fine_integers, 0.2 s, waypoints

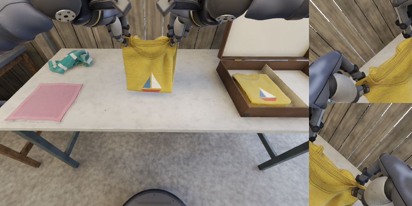R 559 -58 307, 37 14 -92, 89 23 40, 4, tips 17 35 124, 22 54 127, 9 54 127, -13 47 122, -28 49 109. L 556 93 308, 37 -14 -92, -89 23 -39, 2, tips 17 -35 125, 22 -53 126, 8 -53 127, -12 -48 122, -28 -49 109. Base. Head 0 49. Camera 128 0 485, 66 0 -75, 0 -100 0
55863,-5781,30699,17537,22864,5070,380,1729,3511,12434,2204,5388,12670,867,5394,12719,-1281,4706,12184,-2795,4885,10870,55631,9318,30755,-17511,22890,-5019,246,1667,-3529,12470,2218,-5265,12638,762,-5285,12681,-1246,-4756,12204,-2794,-4907,10931,0,0,0,-11,8497

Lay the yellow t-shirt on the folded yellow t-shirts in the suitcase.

55864,-5789,30705,17534,22854,5081,0,2087,7601,10159,1811,2639,11355,471,3872,11849,-1279,4770,12180,-2788,4933,10918,55628,9334,30758,-17506,22884,-5028,0,2072,-7747,10147,1771,-2534,11241,466,-3794,11869,-1241,-4824,12194,-2783,-4930,10929,1,0,-4,-16,8496
